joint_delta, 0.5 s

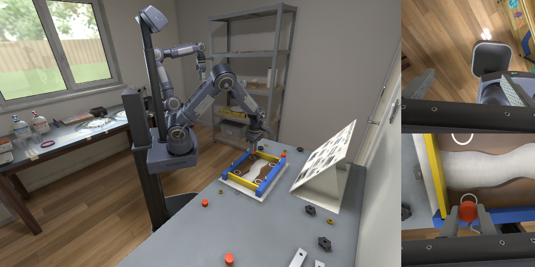R joints 9 37 7 101 -35 46 76, 471 -240 86, 0 0 -100, -81 -59 0, 28. L joints 8 -10 8 93 -19 97 -2, 311 319 414, 0 0 -100, 0 -100 0, 110. Torso joints 573. Base. Camera 20 -1053 653, 16 88 -44, 98 -21 -6

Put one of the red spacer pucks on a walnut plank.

R500515492503492481505472 L500499500501500500500500 B500500500
